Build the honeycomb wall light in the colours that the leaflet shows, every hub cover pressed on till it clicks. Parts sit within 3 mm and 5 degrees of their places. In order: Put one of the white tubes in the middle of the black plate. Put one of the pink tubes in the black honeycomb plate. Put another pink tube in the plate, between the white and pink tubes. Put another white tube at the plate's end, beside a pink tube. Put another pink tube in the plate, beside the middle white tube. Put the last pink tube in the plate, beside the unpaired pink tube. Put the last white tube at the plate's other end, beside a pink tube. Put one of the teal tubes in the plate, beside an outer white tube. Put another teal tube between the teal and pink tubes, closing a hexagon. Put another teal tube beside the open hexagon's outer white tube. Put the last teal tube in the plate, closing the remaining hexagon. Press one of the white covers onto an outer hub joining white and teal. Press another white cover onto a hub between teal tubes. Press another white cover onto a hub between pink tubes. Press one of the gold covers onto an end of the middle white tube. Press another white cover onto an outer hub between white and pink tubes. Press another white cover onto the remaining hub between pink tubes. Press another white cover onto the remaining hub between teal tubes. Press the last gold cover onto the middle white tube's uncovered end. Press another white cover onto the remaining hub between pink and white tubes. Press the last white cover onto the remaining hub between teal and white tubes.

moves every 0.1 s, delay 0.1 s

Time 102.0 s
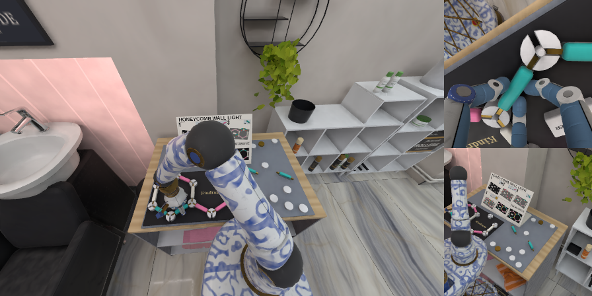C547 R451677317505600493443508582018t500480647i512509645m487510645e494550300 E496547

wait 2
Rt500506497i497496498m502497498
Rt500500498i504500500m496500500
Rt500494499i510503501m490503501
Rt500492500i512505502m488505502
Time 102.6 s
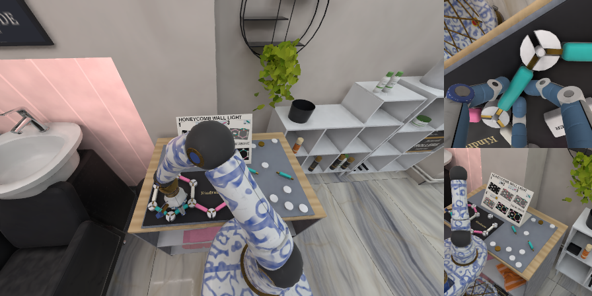C547 R451677317505600493443508582020t500479646i513510645m486510645e494550300 E496547

Rt500492501i512505502m489505502
Rt500496501i506503501m495503501
hold
hold
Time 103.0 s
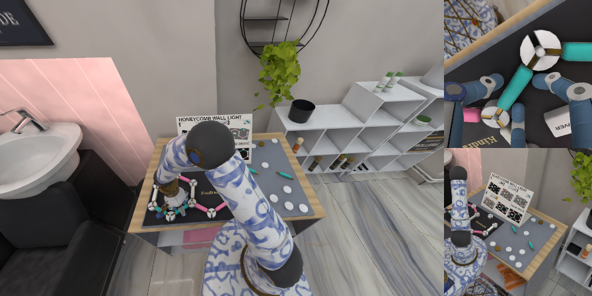C547 R451677317505600493443508582042t500471647i525515647m475515646e494550300 E496547

R501494500
R501485500
R509478503500501500500
R523474508500504500500
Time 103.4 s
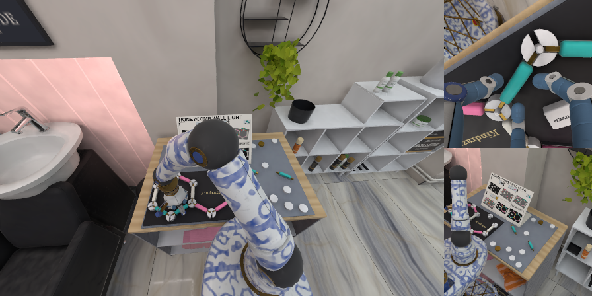C547 R451672317505600494443508582042t500471647i525515647m475515646e496549299 E496547

R539479514500507500500
R553491518501509499500
R560497521501512499500
R561499522501514499500
